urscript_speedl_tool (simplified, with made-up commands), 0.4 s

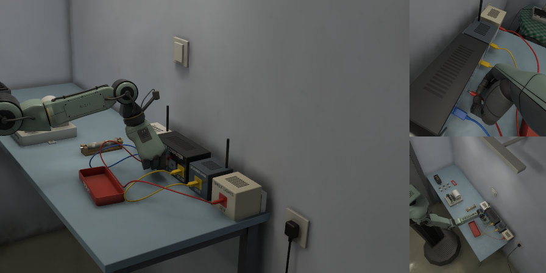R -132 717 1592, 1 87 50, 54 41 -73, 0, tips 24 44 129, 25 65 131, 9 55 75, -13 52 67. Base. Camera 747, 1 36 93, 100 -4 0

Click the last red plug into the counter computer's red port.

speedl(in_tool([0.006, -0.002, -0.001, 0.02, 0.04, -0.09]), a=5)
rq_move(254)
set_thumb([0.000, 0.000, 0.000])
set_index([0.000, 0.000, 0.000])
set_middle([0.000, 0.000, 0.000])
set_ring([0.000, 0.000, 0.000])
set_base([0.000, 0.000, 0.000])
